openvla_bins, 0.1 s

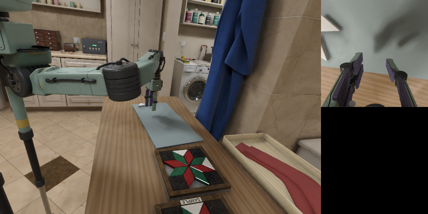R -49 -9 866, -10 91 40, 50 40 -77, 47. Base. Camera 422, 10 -91 -40

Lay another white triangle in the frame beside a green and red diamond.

120 121 144 129 124 127 100 128 128 128
